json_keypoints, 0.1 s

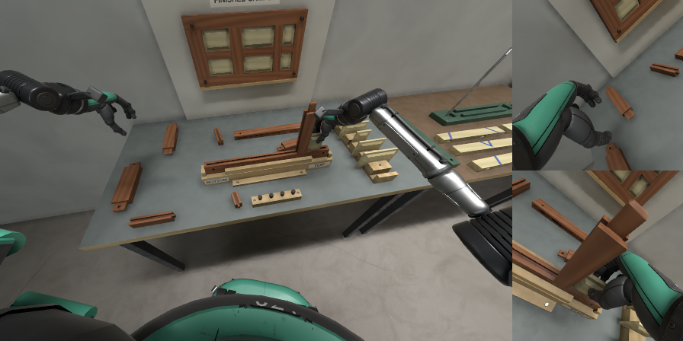R 628 -119 909, 2 3 -100, 94 35 3, 12, tips 18 36 124, 23 64 124, 5 62 123, -10 40 66, -22 39 60. L 505 508 994, 18 3 -98, -97 -17 -18, 56, tips 15 -11 125, 23 -82 125, 6 -82 125, -10 -40 66, -21 -39 60. Base. Head 10 46. Camera 120 14 1319, 62 12 -78, 17 -99 -2
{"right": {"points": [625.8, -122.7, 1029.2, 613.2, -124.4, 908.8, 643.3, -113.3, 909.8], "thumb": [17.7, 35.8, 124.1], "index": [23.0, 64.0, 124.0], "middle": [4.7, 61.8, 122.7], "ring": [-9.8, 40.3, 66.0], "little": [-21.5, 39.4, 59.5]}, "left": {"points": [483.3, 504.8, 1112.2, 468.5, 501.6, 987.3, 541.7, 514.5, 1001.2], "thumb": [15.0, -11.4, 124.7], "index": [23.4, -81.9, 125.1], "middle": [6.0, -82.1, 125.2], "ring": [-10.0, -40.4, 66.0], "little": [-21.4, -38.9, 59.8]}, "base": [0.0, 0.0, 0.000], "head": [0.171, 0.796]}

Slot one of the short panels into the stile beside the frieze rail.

{"right": {"points": [626.0, -122.7, 1028.0, 612.5, -124.7, 907.6, 644.2, -112.9, 908.5], "thumb": [17.7, 35.4, 123.9], "index": [23.1, 65.5, 124.0], "middle": [4.7, 63.3, 122.8], "ring": [-9.8, 40.3, 66.1], "little": [-21.4, 39.5, 59.6]}, "left": {"points": [483.6, 504.8, 1112.1, 468.8, 501.6, 987.2, 542.0, 514.5, 1001.0], "thumb": [15.3, -11.9, 124.9], "index": [23.5, -81.7, 125.1], "middle": [6.0, -81.9, 125.1], "little": [-21.4, -38.9, 59.7]}}
